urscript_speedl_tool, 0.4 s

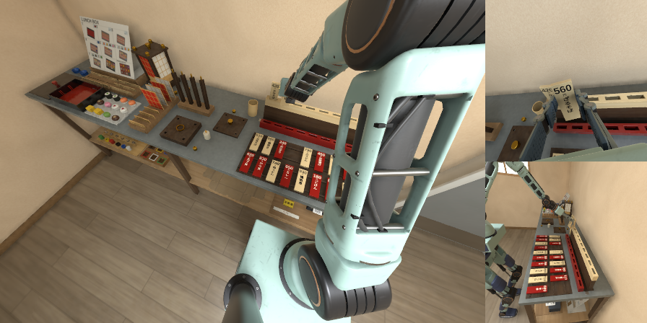R 205 444 657, 15 57 81, 98 0 -18, 41. Base. Camera 718, 0 85 53, 100 0 0

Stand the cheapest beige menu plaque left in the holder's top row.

speedl(in_tool([0.044, 0.009, 0.099, -0.39, 0.50, 0.20]), a=5)
rq_move(197)
set_base([0.000, 0.000, 0.000])
